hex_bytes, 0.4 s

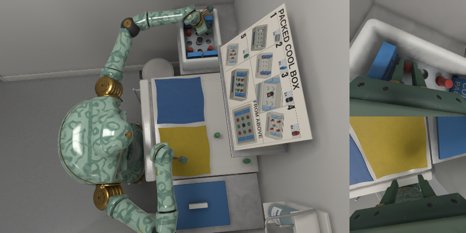R -48 1126 46, 0 100 0, 5 0 -100, 50. L 181 1201 732, 54 83 14, 26 0 -97, 20. Base. Camera 1277, 0 98 21, 100 0 0

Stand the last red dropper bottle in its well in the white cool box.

8008008008008008008BB7F4809806800800800BA5800800800
